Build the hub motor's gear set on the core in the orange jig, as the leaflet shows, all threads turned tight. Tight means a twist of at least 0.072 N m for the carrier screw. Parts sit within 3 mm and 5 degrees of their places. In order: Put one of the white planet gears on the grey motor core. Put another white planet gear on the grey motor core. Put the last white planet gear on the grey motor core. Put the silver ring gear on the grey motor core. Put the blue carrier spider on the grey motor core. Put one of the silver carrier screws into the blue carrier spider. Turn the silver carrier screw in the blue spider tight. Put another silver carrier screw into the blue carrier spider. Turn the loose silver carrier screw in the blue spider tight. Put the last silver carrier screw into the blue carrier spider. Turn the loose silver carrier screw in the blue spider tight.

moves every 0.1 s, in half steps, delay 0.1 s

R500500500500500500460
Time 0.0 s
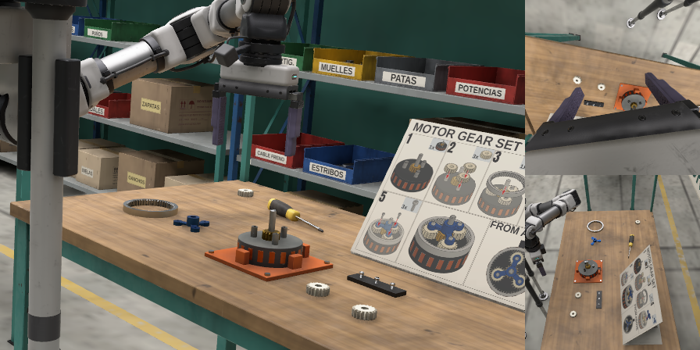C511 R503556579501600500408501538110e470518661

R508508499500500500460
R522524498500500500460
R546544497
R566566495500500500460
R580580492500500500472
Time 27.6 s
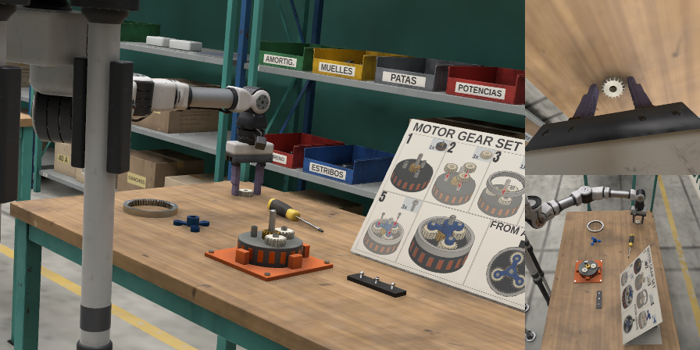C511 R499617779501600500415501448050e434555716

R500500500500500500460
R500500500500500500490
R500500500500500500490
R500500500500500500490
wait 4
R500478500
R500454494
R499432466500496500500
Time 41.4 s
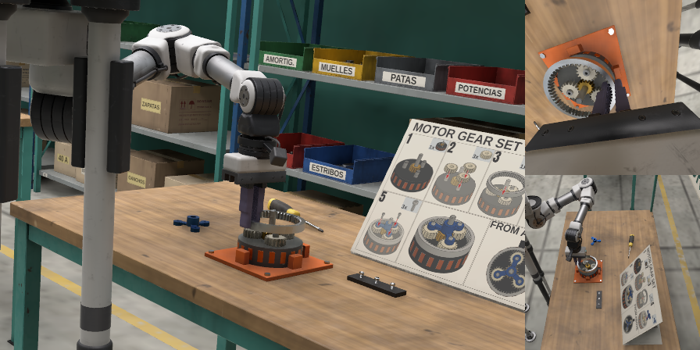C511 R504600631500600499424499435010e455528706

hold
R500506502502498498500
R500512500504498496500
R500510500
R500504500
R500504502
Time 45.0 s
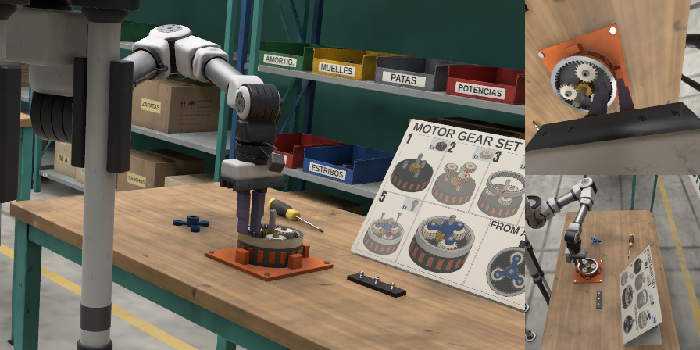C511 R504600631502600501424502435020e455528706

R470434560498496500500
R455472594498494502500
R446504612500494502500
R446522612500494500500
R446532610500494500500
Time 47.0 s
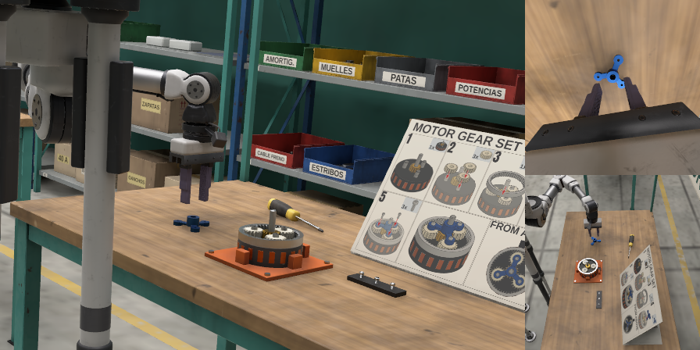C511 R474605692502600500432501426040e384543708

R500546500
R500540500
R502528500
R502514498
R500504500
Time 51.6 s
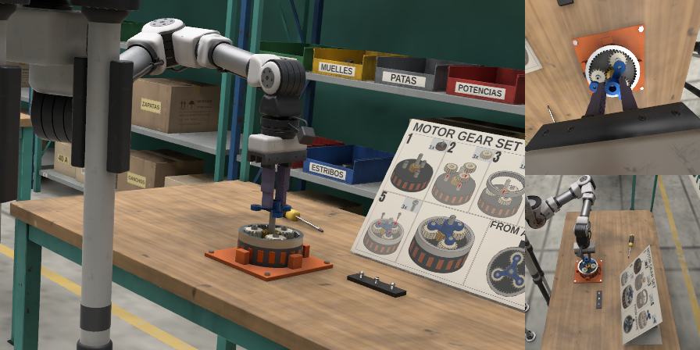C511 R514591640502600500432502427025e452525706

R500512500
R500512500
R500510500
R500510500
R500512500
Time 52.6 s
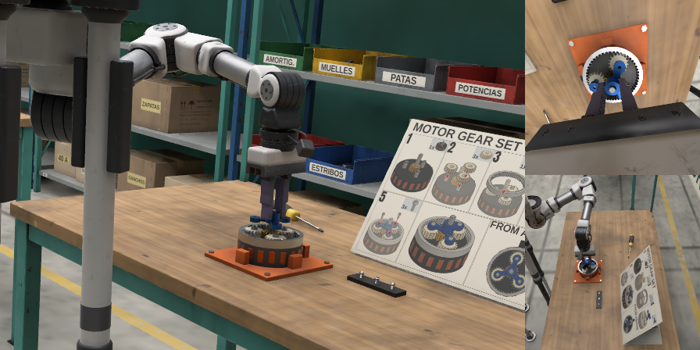C511 R514597640502600500432502427025e453528706

R500512500
R500512500
R500510500
hold
hold
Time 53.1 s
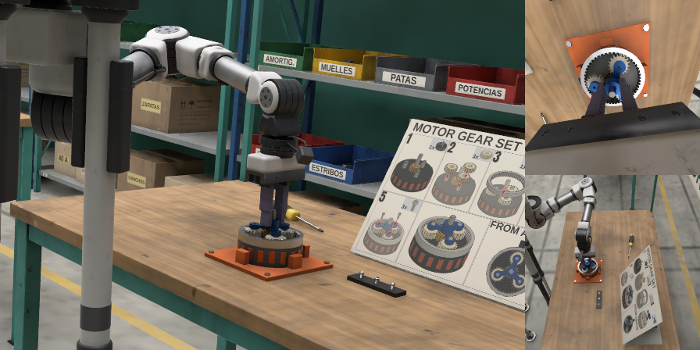C511 R514600640502600500432501427025e453529707

R500504500500500500511
hold
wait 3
R502500500
hold
hold
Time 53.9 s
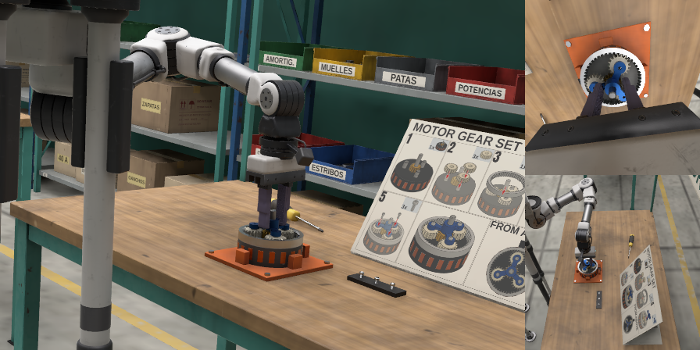C511 R514600640502600500432501427036e454529707

R500496500
R500480500
R502460500500498500483
R510436495500490502500
R521424490500478502500e515484489
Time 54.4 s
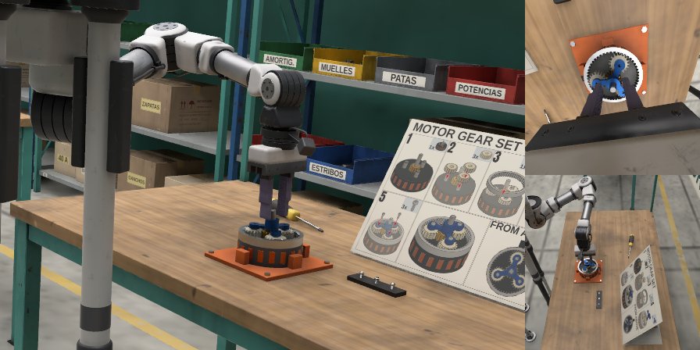C511 R515594640502600500433501426036e453527706

R543446481498460500500e539502483
R560480475498444500500e556500472
R570508471500436502500
R570524469500436500500
R570538469500436500500
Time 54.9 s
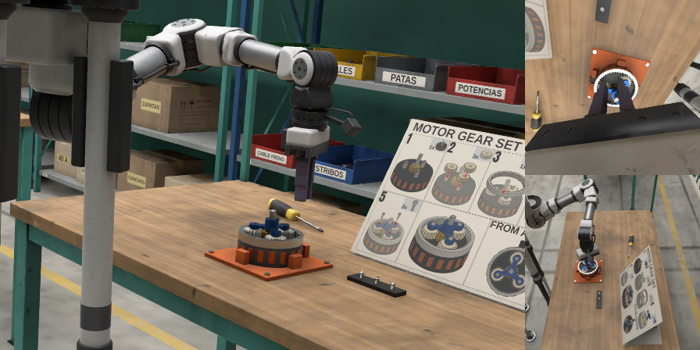C511 R529586634501600499471500404019e464524700

R570548471500436500500
R572554471500434500500
R570558471500436500500
R564556473500442498500
R554552476500448498500
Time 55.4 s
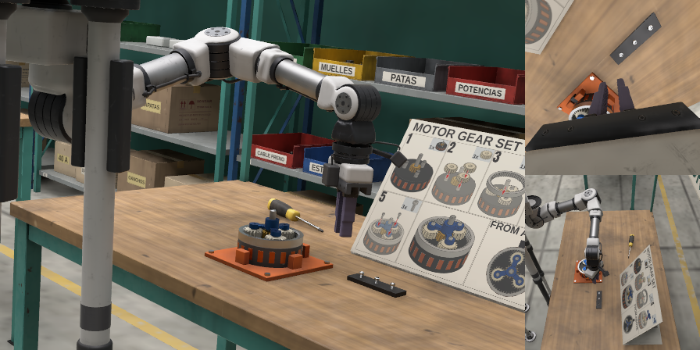C511 R547600626500600499530499405019e480527688

R541540483500460498500
R527526488500474500500
R514514495500488500500
hold
hold
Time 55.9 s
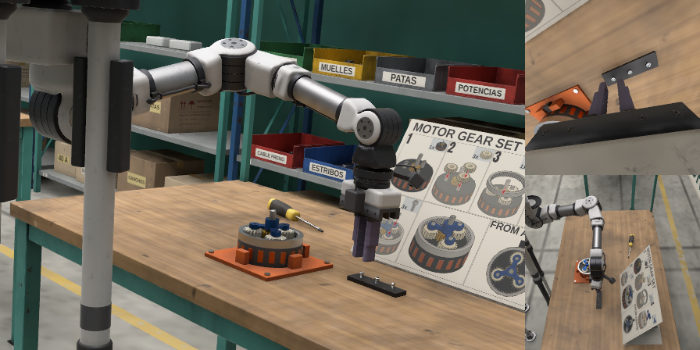C511 R555607623501600499554499416019e489532682

hold
R500514498
R500530496
R500534496
R502528498502500498500
R500518500
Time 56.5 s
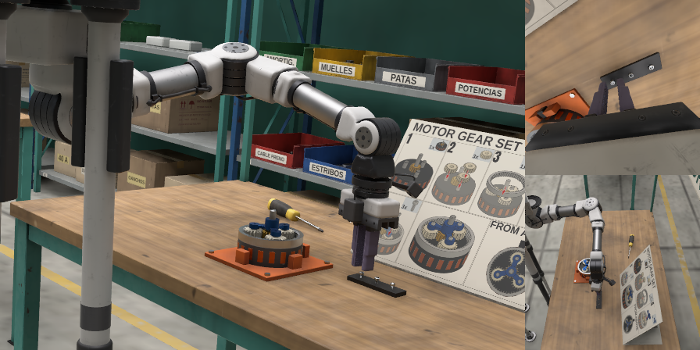C511 R555612622501600499554499416019e489534681

R500506500
hold
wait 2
R500500500500500500482
hold
hold
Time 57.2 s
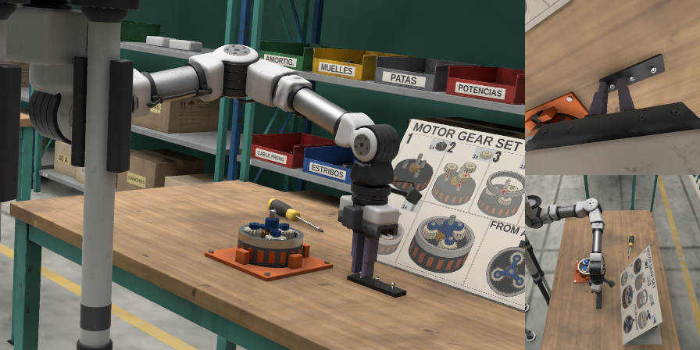C511 R556614622502600500554499416019e490535681

hold
hold
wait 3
R500480500
R500456500
R494426502500494500500
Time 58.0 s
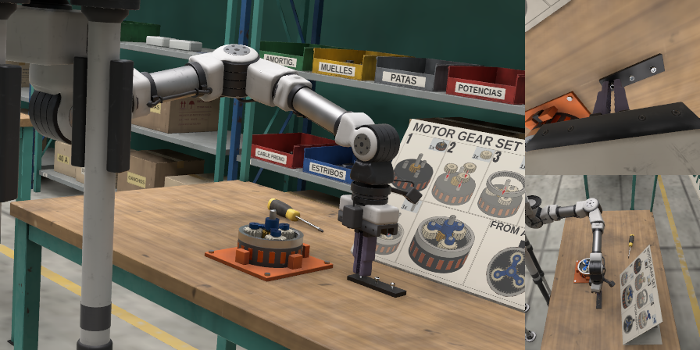C511 R556613622502600500554499416008e490534681

R482408507500486500500
R457412517500468502500e460464529
R436430527498448502500e447484548
R422454534498438502500e442504558
R418468536500436502500e436494555
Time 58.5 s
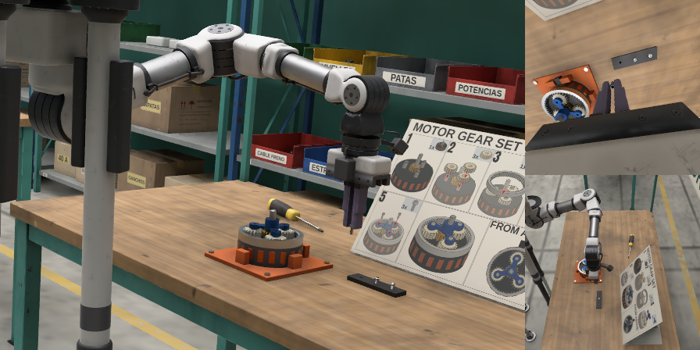C511 R547592625502600500571499430008e481525687

R418476536500434502500e434498553
R418478536500434502500e434504551
R416484536498434502500e427496546
R416490534498434502500e420480536
R416496534500434502500e416474530
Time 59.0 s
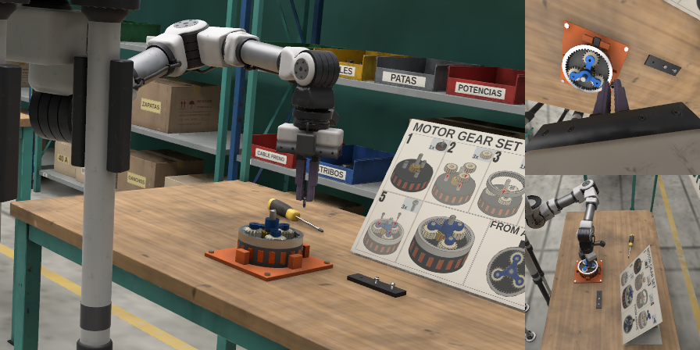C511 R525585635502600500598498483008e463524700

R420508534500436502500
R436532527498448502500
R457552517498464500500
R479550510500482500500
R492536503
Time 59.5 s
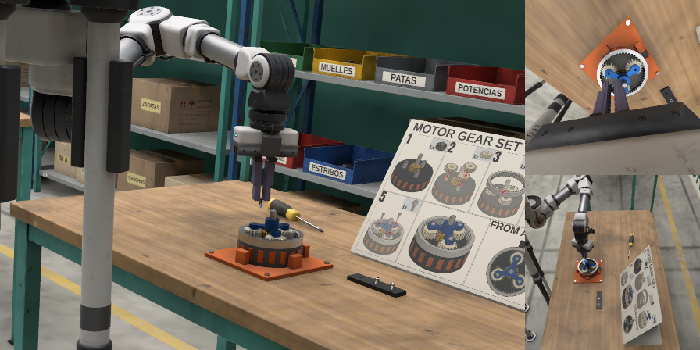C511 R507591642501600500595499532008e444521707

R498520500
hold
hold
hold
R502502500
R502504500
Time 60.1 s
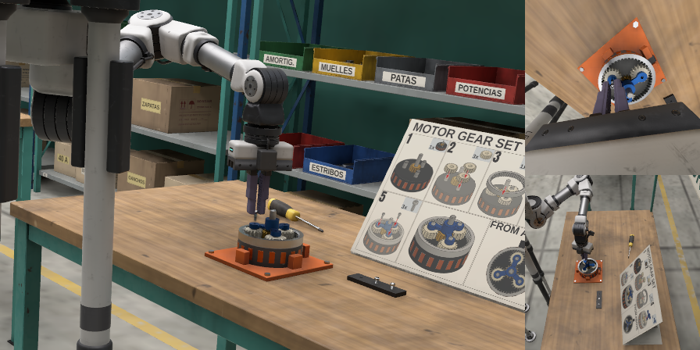C511 R506596642501600500594499534008e444522707

R500508500
R500510500
R500510498
R500508498
hold
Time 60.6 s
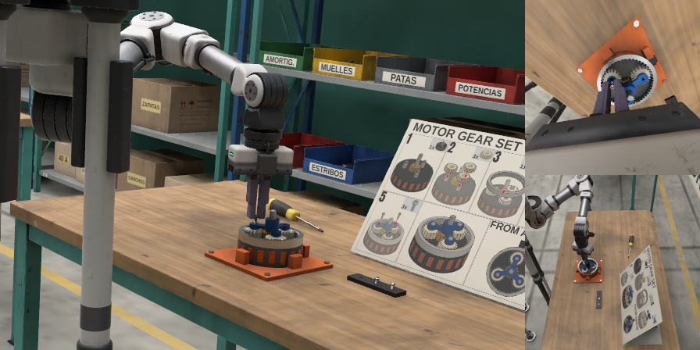C511 R506598642501600500594499534008e445523707

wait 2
R500502500
R500506500
R500508500
R500512500
hold
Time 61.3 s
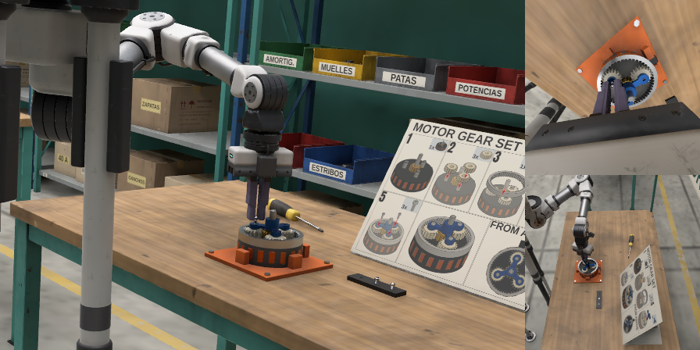C511 R506599642502600500594499534008e445523707

R502498500
R502490500
hold
hold
hold
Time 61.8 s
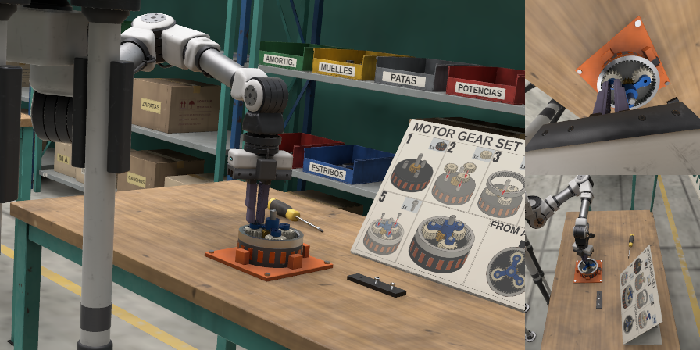C511 R506600642501600500594499534008e446523707

hold
hold
R502502498
R502504500
hold
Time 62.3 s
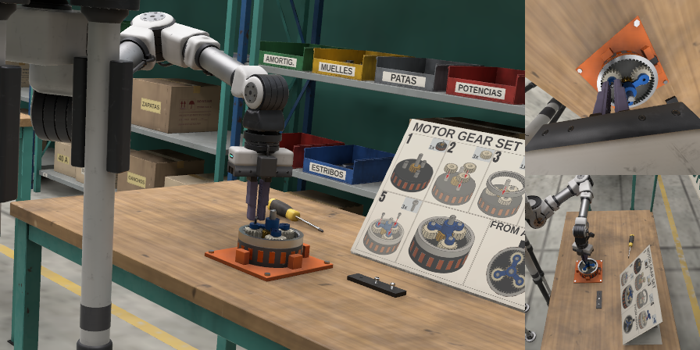C511 R507599642501600500594499534008e446523707

R502502502
R500500502
hold
R498500502
R498500500
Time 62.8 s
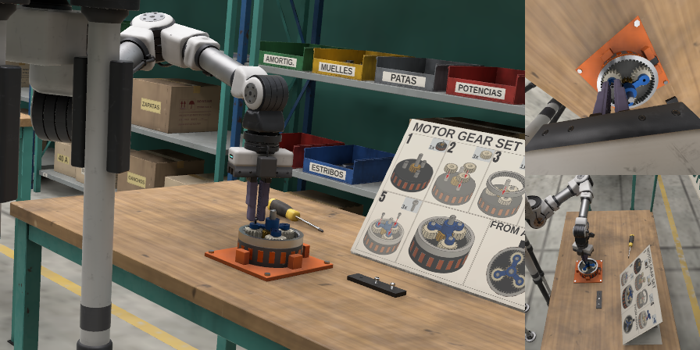C511 R506599642501600500594499534008e445523707

R498500498
hold
R500500498
R502500498
R504502498
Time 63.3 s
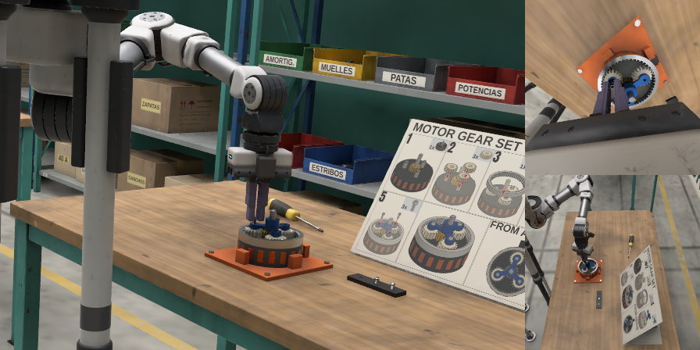C511 R506599642501600500594499534008e445523707

R502502500
R500504502500500500500
hold
hold
hold
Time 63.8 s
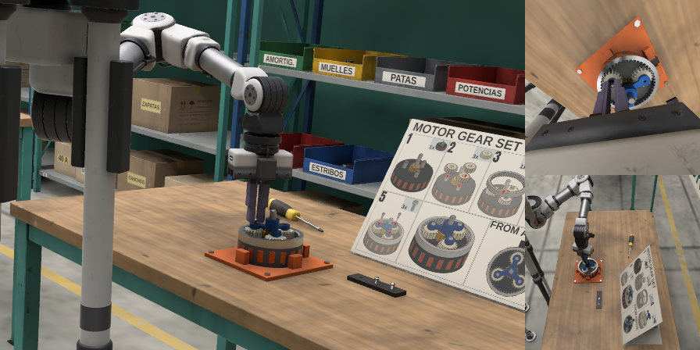C511 R506600642501600500594499534008e446523707

hold
R500504500
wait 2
R502502500500548500500
R500502500500598500500
R500502500500618500500
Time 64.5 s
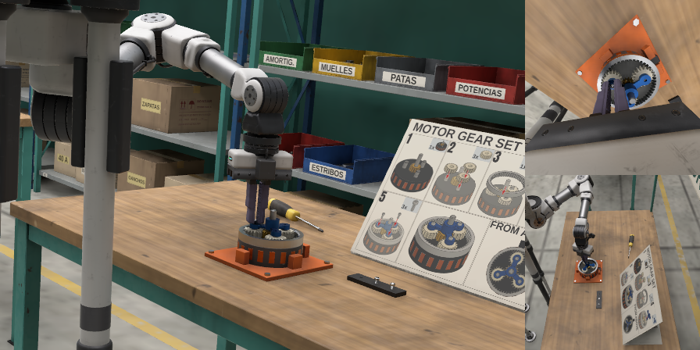C511 R506600642501600500598499522008e446524708

R500502498500618500500
R500502498500618500500
R500502498500620500500e505538510
R500502498500620500500
R500502500500620500500
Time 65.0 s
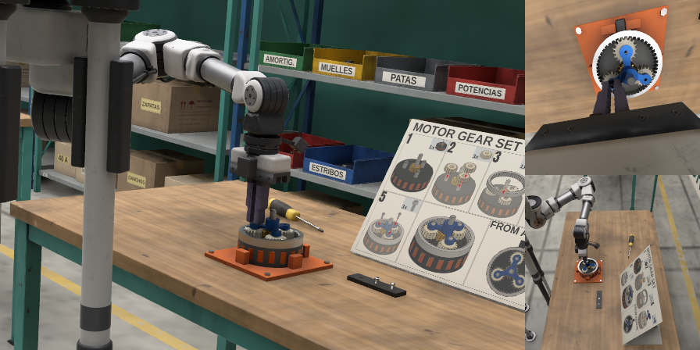C511 R506600642501600501565500424008e447533710

R500502500500620500500
R500502500500620500500
R500502498500620500500
R500502500500618500500e504534504
R500502500500618500500
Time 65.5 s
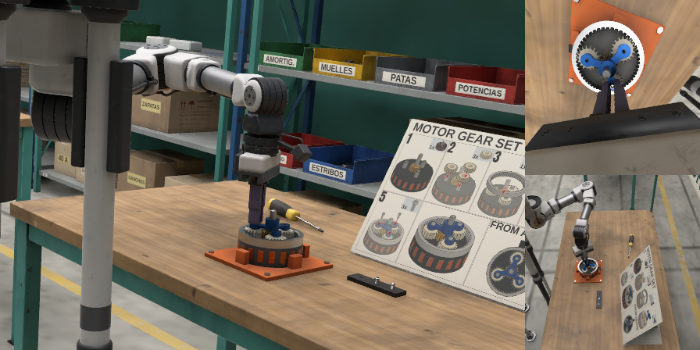C511 R506600642501600501461501408008e448539711

R500502500500620500500
R500502500500620500500
R500502500500618500500
R500502500500618500500
R500502500500620500500
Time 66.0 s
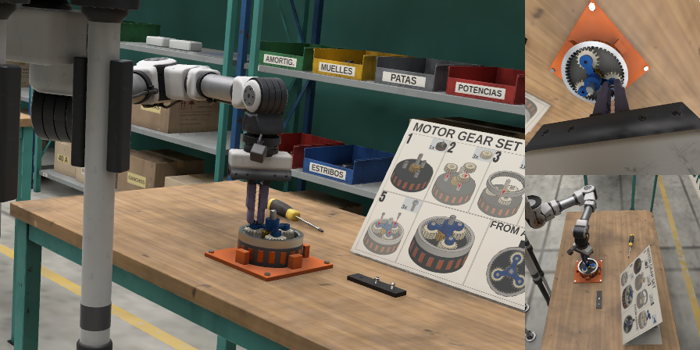C511 R506600642501600500400501492008e448546712

R500502500502620500500e508524497
R500502500502618500500
R500502500500618500500
R500500498500618500500
R500500498500620500500
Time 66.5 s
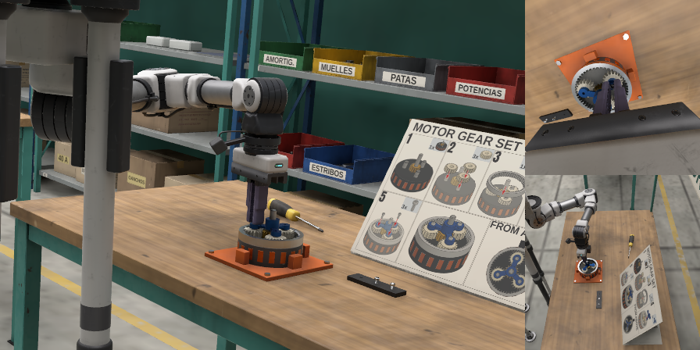C511 R506600642501600500448501585008e449551712

R500500498500620500500
R500500498500616500500
R500500498500608500510e506516498
R500500498500570500506
R500500498500528500500
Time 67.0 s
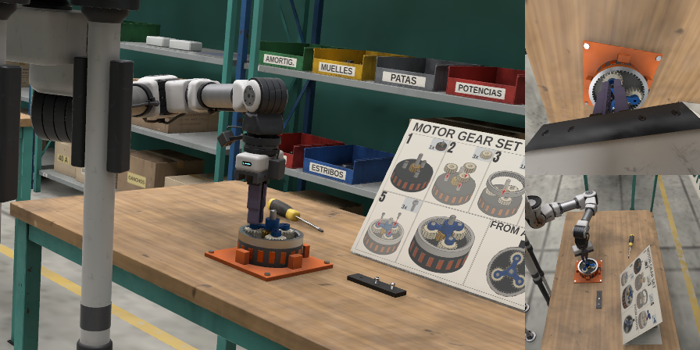C511 R506600642501600500549499587008e450555712

R500500498500506500500
hold
hold
hold
hold
hold
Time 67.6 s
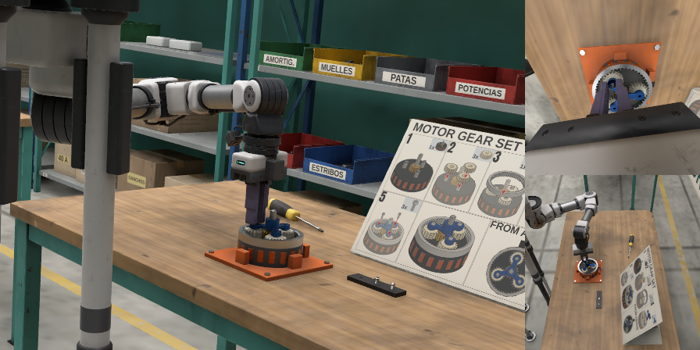C511 R506600642501600500560499580014e450555712

R500500500500452500500
R500498500500402500500
R500498500500382500500e500490500
R500500500500382500500
R500502500500382500500
